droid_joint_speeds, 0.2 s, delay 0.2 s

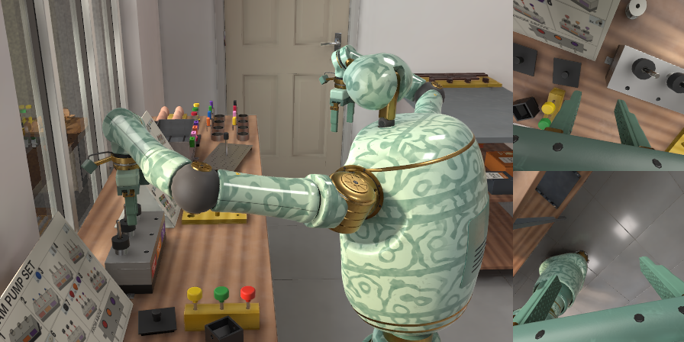R joints 132 80 -95 110 161 -145 89, 404 -429 253, 0 0 -100, 0 -100 0, 110. L joints 125 54 -104 80 -119 121 25, 554 385 223, 0 0 -100, 66 -75 0, 47. Torso joints 251. Base. Camera -329 1224 807, 50 -78 -37, -84 -54 0

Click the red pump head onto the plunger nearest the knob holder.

[0.00, 0.00, 0.00, 0.00, 0.00, 0.00, 0.00, 0.00, 0.00, 0.00, 0.00, 0.00, 0.00, 0.00, 0.00, 0.57, 0.000, -0.157, 0.210, -0.15]
